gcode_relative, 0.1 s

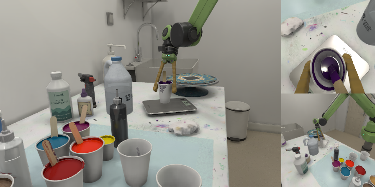R 742 249 95, -37 27 -89, 60 80 0, 69. Camera -90 527 340, 94 -19 -29, -21 -98 -3

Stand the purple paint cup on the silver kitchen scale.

G91 G1 X0.8 Y-0.1 Z-4.3 A0.0 B0.0 C0.0 S62.7
